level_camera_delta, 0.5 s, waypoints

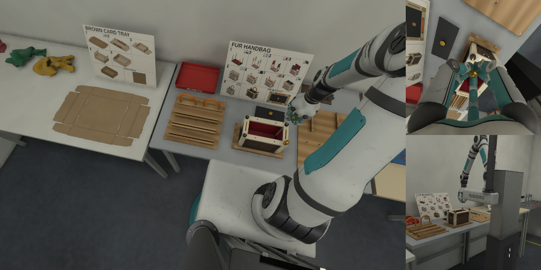R 407 731 398, 0 100 0, -65 0 -76, 15, tips 0 -14 146, 13 -3 146, 10 12 146, -10 14 146, -15 -5 145. Base. Camera 938, 0 92 39, 100 0 0

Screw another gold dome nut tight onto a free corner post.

R501510500500500500485t500517490i474505482m482480482r517479482l522511484
